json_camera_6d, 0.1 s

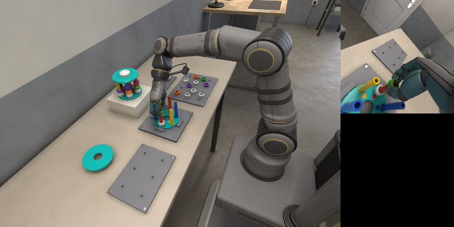R -37 -10 666, 7 73 68, -42 64 -64, 19, tips 14 24 104, 18 54 105, 4 56 105. Base. Camera 545, -7 -73 -68
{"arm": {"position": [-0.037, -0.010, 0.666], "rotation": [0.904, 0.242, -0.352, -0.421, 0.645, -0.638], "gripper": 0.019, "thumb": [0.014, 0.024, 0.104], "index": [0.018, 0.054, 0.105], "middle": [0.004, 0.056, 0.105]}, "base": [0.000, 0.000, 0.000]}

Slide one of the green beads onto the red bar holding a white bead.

{"arm": {"position": [-0.035, 0.010, 0.684], "rotation": [0.904, 0.242, -0.352, -0.421, 0.645, -0.638], "gripper": 0.004, "thumb": [0.014, 0.029, 0.102], "index": [0.017, 0.051, 0.104], "middle": [0.004, 0.053, 0.104]}, "base": [0.000, 0.000, 0.000]}
